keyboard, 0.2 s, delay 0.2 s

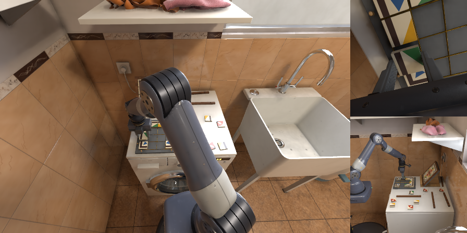R -175 664 449, 1 100 0, 100 -1 3, 44. Base. Camera 711, 0 75 66, 100 0 0

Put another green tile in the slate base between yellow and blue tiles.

> d2 x5
